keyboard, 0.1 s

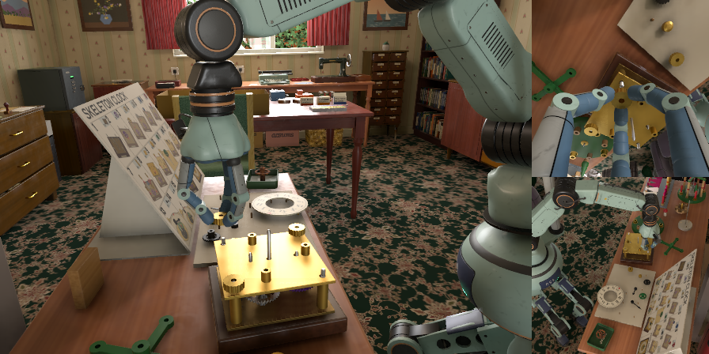R -72 233 503, 0 100 0, 97 0 24, 19, tips 0 -16 146, 16 9 146, -15 10 146. Base. Camera 360, -1 33 94, 100 2 0

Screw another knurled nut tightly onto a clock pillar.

> f2 x15
